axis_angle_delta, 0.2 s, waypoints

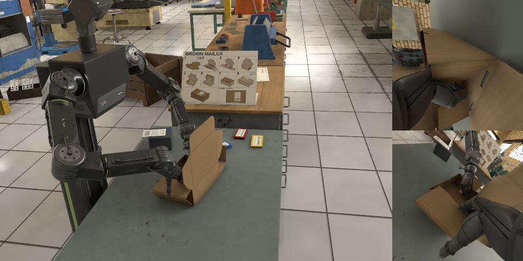R 430 -120 98, 0 0 -100, -2 100 0, 81, tips 13 -10 103, 18 90 104, 3 90 105, -11 90 102, -24 88 86. L 444 125 23, 69 4 -72, 5 99 10, 0, tips 15 -32 104, 17 -42 106, 4 -38 103, -9 -35 100, -23 -40 92. Base. Camera 1020 -1177 900, -38 82 -43, 92 39 -6

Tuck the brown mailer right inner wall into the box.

right position: -0.5 0.2 -0.3; rotation: 0.47 -0.04 -0.88 7.1; gripper: 6.1; thumb: 0.0 1.4 0.1; index: 0.0 -1.4 0.1; middle: 0.1 -1.3 0.0; ring: 0.0 -1.2 0.0; little: 0.0 -0.8 0.4
left position: 0.0 0.0 -0.3; rotation: -0.02 -0.43 -0.90 0.9; thumb: 0.2 -3.1 -1.7; index: -0.2 2.2 -1.2; middle: 0.1 0.9 -0.6; ring: 0.0 0.1 -0.1
base: 0.0 0.0 0.0
